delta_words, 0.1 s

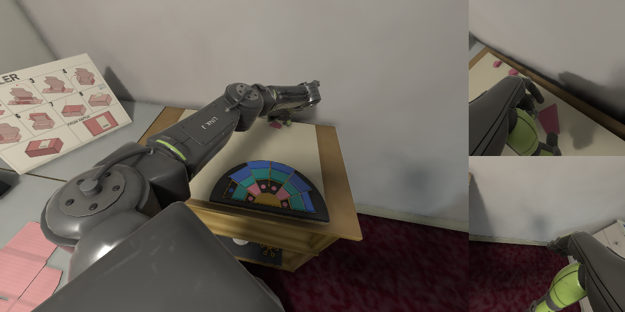R 494 280 133, 0 100 0, 70 0 72, 96, tips 15 -12 123, 21 106 124, 4 106 125, -13 107 122, -28 104 102. L 190 504 640, 11 98 14, 77 1 -64, 32, tips 15 -14 109, 16 -79 110, 6 -44 74, -10 -41 66, -21 -39 60. Base. Head 44 49. Camera 537, 0 75 66, 100 0 0

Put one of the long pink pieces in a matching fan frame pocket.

R right 0 tipaway 0 L down 5 open 1t501501500i500500500m500500500r500500499l500500500 B500500500
